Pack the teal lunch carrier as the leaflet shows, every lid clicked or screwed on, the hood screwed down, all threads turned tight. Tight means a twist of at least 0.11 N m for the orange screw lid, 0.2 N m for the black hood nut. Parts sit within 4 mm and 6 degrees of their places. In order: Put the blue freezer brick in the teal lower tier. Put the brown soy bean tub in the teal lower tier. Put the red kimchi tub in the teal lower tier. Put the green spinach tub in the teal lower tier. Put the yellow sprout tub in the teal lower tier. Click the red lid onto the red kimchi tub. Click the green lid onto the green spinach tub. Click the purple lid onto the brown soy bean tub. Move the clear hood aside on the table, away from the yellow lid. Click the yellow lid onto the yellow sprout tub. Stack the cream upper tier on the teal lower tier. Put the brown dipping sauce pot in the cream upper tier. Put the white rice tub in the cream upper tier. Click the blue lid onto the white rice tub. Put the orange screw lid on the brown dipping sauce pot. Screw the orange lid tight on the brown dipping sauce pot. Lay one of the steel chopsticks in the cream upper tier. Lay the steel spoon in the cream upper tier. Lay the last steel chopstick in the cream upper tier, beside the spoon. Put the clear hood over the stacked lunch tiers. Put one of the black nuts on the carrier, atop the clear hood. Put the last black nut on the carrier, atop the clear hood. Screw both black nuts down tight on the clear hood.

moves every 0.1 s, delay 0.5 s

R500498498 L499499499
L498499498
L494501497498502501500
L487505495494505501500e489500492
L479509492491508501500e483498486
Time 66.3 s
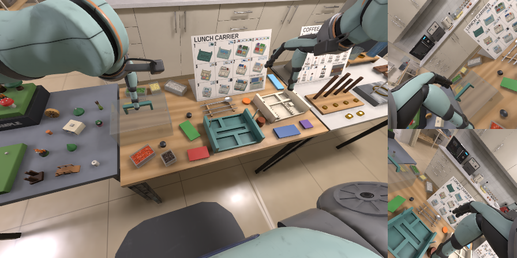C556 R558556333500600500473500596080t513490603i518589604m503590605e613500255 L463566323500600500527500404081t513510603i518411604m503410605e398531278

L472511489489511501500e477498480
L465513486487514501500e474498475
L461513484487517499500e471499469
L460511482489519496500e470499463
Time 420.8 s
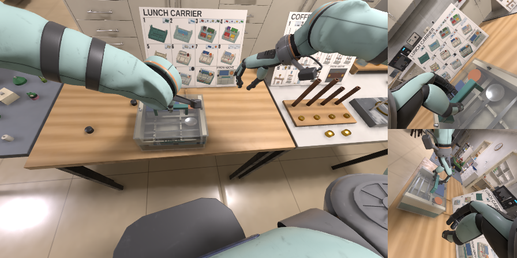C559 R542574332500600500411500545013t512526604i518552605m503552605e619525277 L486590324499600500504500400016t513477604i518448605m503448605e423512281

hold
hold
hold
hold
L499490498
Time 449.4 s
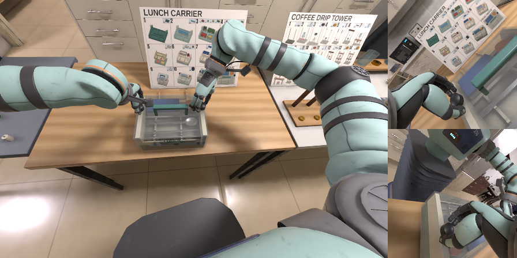C559 R512595330500600500436500423031t513517604i518561605m503561605e586554312 L460595327501600499518498402032t513483605i518438605m503439605e396536274

Ri500496500m500496500 Li500506500m500505500
Ri500496500m500496500 Lt499498500i500502500m500501500
Ri500501500m500496500 Lt500490498i499504498m500501499
Ri500501500m500495500 Lt501484496i499508497m500502498
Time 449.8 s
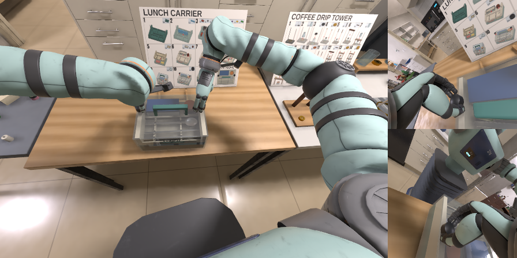C559 R512595330500600499458499409025t513520605i518558605m503558605e580553314 L459595327500600500561499421025t513480605i518443606m503443605e407529280

Rt500505499i500497499m501500500 Lt501481494i499511496m501505498
Rt501511498i500493499m500499499 Lt501483495
Rt501514497i500491498m500497498 Lt501483495i499512496m500506498
R500498499501503500500t501512497 L500498499500504500500
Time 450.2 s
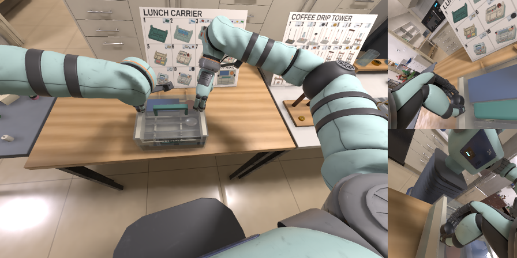C559 R512595330500600500458500409022t513519605i518554605m503553605e581553314 L459595327500600500561500421022t513481605i518447606m503447606e408529280

R500499498501523500500t501512497m500495498 L500498499500522499500
R499499498500545499500 L500498498500542499500
R499498498500554500500t502514497i499491497 L500498498500551500500
R499498498500555501500t503516496i499490497m501495498e537491480 L500498498500553499500
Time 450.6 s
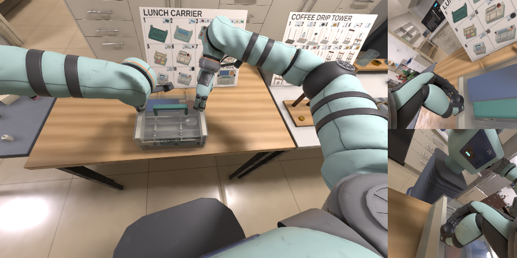C559 R512595330500600500458500409020t513520604i518554605m503553605e580553315 L460595327500600500561500421019t513478604i518447605m504446605e408529280

R500499499500555501500t503518495 L500498497500553499500
R500499499501556500500t504518495i499490497 L500498497501553499500
R499498498501556501500m500494498 L499498497501553498500
R499498498500555501500 L499498498500553498500
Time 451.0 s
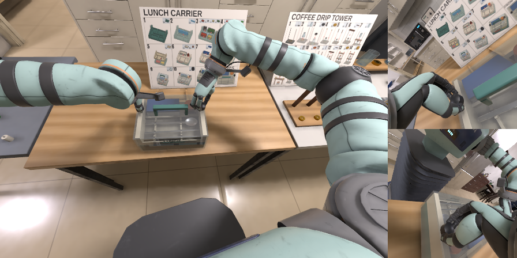C559 R512595330501600500422501437019t512521604i518553605m503552605e588554311 L460595327500600499522499403018t514478605i517447605m503447605e400534276

R499499498500555501500 L499498498500553499500
R499499498501556501500 L499498498500553499500
R499498498501556501500 L499498498500552499500t499484495
R498498498500556500500 L499498498500553499500
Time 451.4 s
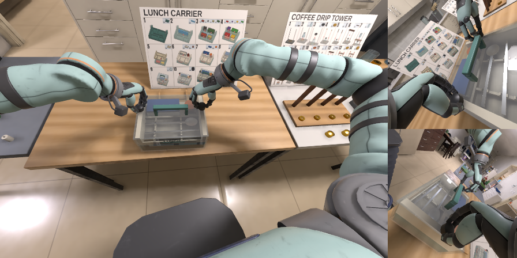C559 R512595330502600500401502517019t512521604i518553605m504552605e602548303 L460595326499600499445498416018t514477604i517446605m502447605e387542266

R498499498500555499500 L499498498499553499500
R498498499501551499500t505516496i499488496 L499498498499549499500
R498497499502532499500 L500497499500531500500
hold
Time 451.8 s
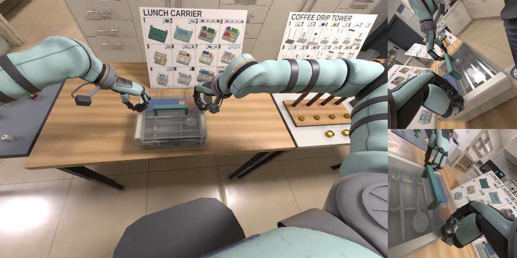C559 R511595330500600499447501585019t511522604i518553606m503553605e600545304 L460595326499600500402499482018t514477604i517446606m503447605e389548268

R499498498500502499500 L500497498500502500500
R499498498
hold
hold
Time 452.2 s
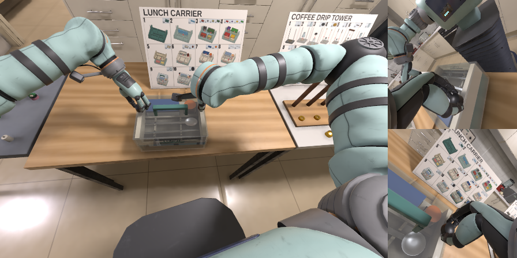C559 R511595330499600500520501598019t512521604i517553605m503553605e582541314 L459595326501600499415501552018t513477604i517446606m502446605e402552277

hold
L500497498
hold
L500496498
hold
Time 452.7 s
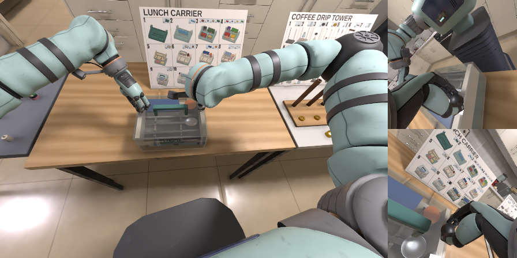C559 R512595330500600500525500597019t513521604i517553605m503553605e579539315 L459595326500600499417501556018t513477604i517446606m503446605e405551279

hold
R500498498
hold
hold
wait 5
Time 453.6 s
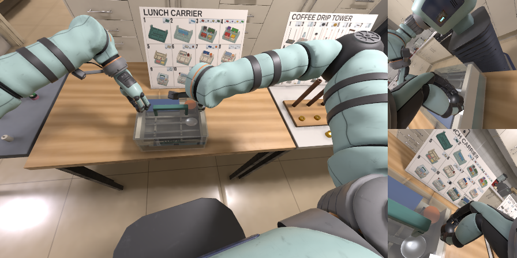C559 R512595330500600500525500597019t513521605i517553605m503553605e579539315 L460595326501600499417501556018t513477604i517446606m503446605e405551279

Rt502512497i500492497m501495498 Lt499489497i500509497m501504498
Rt500503499i500498499m500498499 Lt500497499i500503499m500501499
Rt500499500i500501500m500501500 L500497498t500501500i500499500m500499500
Rt500499500i500501500m500501500 Lt500501500i500498500m500499500
Rt500498500i500501500m500502500 Lt500501500i500498500m500498500
Rt501498500i500502500m500502500 Lt500501500i500498500m500497500
Rt500495500i500507500m500508500 Lt500505500i500494500m500493500
Rt500497500i500507500
Rt500499500i500504500m500504500 Lt500503500m501496500
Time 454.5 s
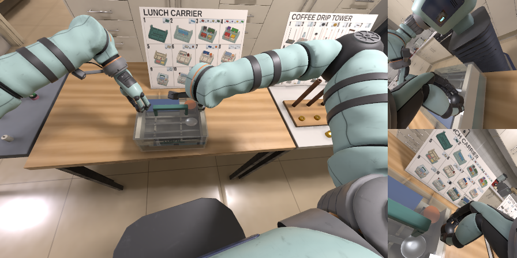C559 R512595330500600500525500597021t513520604i518554605m503554606e579539315 L460595326501600499417501556021t513479605i518446606m503446605e405551279

Lt500500499m501499500
R500498499500495500500 L500498499500495500500t500499500
R499499498500475500500 L501499499500475501500
R499499497500455500500 L501499499500456501500
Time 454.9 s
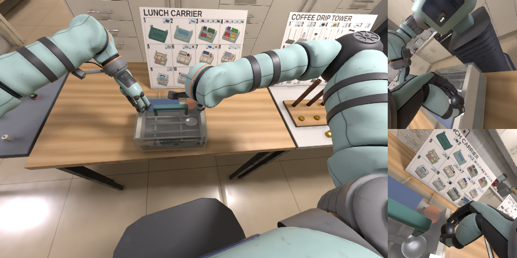C559 R512595330500600500525500597027t513518605i518558606m503557606e579539316 L460595326501600499417501556027t513481605i518442606m503442605e405551279

R500498497500446501500 L501498498501448500500
R500498498500444501500 L501498498501447500500
R501499498500443501500 L500498499500447499500
R501499499500444501500 L500498500501448499500
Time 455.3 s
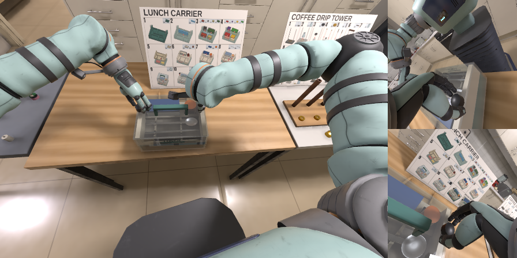C559 R512595331500600500522500598033t513516605i518562606m503562606e580540315 L460595326500600499415501553033t513484604i518438606m503438605e404551279

R500498499500444502500 L500499500501448500500
R500498500500445502500 L500498500500447500500
R501498500500445501500 L501498500501447499500
R500498499499445501500 L501498500501447500500
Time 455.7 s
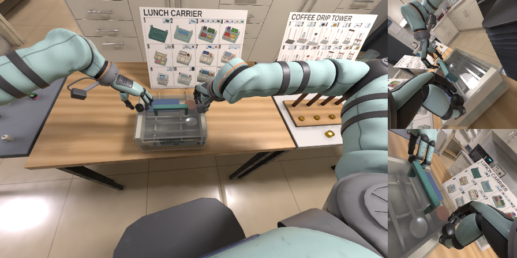C559 R511595330501600499449501586032t513517605i518562606m503562606e597547306 L460595326499600499402498483032t513483605i518438606m504438605e390550269

R500498499499444501500 L500498500501447500500
R500498499499444500500 L500498500501447501500e534481526
R500497498499444500500 L499498500500447502500
R500497498500449500500t500504500i500496500m501496500 L499497500501452502500t500496500i500504500m500503500
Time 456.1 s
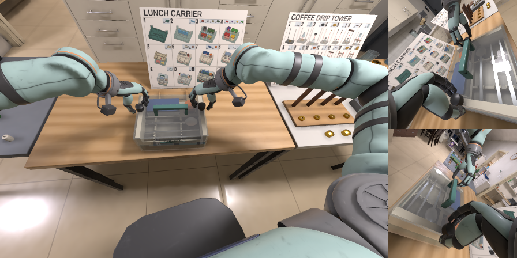C559 R512596330501600500402501518032t513517605i518562606m503562606e603547303 L460595327499600498444498417032t513483605i518438606m504438605e387541266

R499498499500470500500t500506500i500494500m501494500 L500497499501472502500t500494500i500506500m500505500
R499498498500490499500t500506500i500494500m500494500 Li500506500m500505500
Rt500505500i500494500m500494500 L499497498500498501500t500495500i500506500m500505500
R499498498t500499500i500494500m500494500 Lt500501500i500506500m500505500
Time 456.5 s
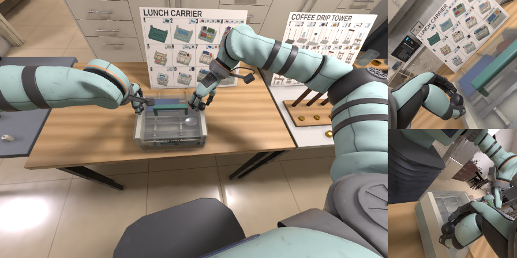C559 R512596330500600500421500439032t513517605i518562606m503562606e591553310 L460595327501600499521498402032t513483605i518438606m504438605e397535274

Ri500493500m500493500 Li500502500m500505500
Rt500506499i500496499m500498499 Lt500497499i500503499m500501500
Rt501514497i500494497m500497498 Lt500489498i500506498m500501499
Rt501520495i499491496m500496497 Lt501483496i499510497m500503498
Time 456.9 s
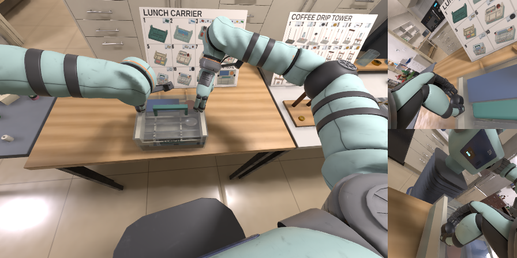C559 R512595330500600500458500409023t513521605i518557606m504556606e581553314 L460595327500600499561499421024t513479605i518443606m504442605e408529280

Ri499490496m500495497 Lt501481495i499512496m500505498
R499498498500505500500i499488496m501493497 L500498498500505500500i499512496m500505498
R499498498500526500500 L500499498500525499500
R498498498500546500500 L500499498500544499500i499513496m500506498
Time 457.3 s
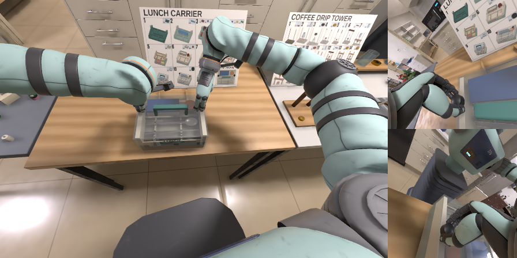C559 R512595330500600500458500409020t513519605i518553606m503552607e581552315 L460595327500600500562500421022t513480605i518446606m504446606e409529280

R498499498501554500500t502518494 L500498498501551499500
R499499499501555500500 L500498498501552499500
R499498500500555501500 L499499498500553499500
R499498500500556501500 L499499498500553499500
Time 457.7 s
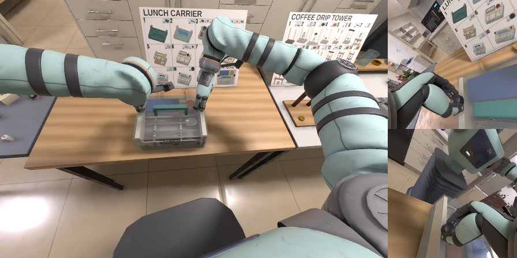C559 R512595330500600500456500410018t513522605i518553605m503553605e581553314 L460595327500600499559500419019t513477605i518447606m503446605e408529280

R500498499501556501500 L499498498501553499500
R500498499501555501500 L499498498501553499500
R499498499500555501500 L499498499500553499500
R499498499500555500500 L499498499499553499500
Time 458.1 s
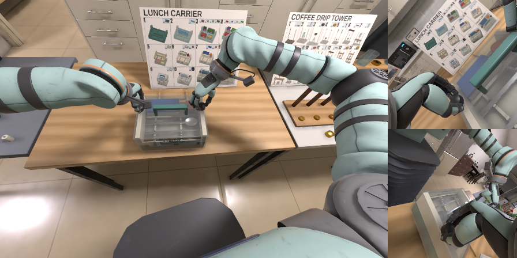C559 R512596330502600500406502466018t512522605i518552605m504553605e596552307 L460595327500600499491499400018t513477605i518447606m503446605e392539271

R500498500501556500500 L499498499499553498500
R500498500501556500500t504517495 L499498498500553499500
R500498499501556499500 L499498498500553499500
R499498499501550499500 L500498499500548499500
